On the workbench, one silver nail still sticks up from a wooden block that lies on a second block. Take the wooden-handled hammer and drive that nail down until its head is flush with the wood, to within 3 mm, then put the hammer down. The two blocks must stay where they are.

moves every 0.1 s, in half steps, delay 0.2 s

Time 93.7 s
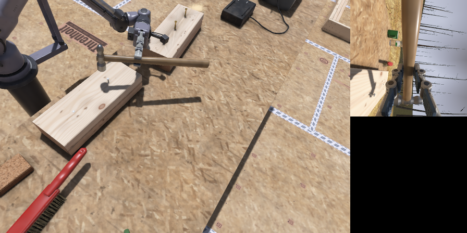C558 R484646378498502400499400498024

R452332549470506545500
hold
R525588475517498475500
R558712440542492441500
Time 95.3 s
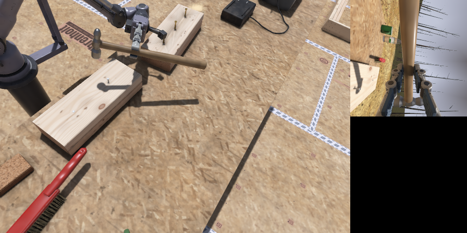C558 R478624384496488401522403511021

R536630462526496464500
R474406525482504526500
R448324552468506544500
R467386532478506529500
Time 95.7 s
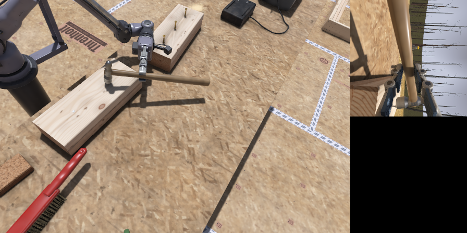C558 R482637380497497400510401503023

R511538488508500489500
R553690446540492446500
R540646458528494460500
R481428519483504520500
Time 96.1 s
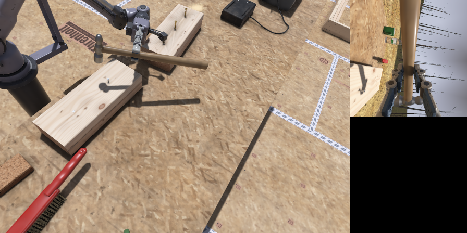C558 R483642378498502400504400498021

R450324553468506544500
R464376535477506531500
R506522492504500493500
R549678449535494451500
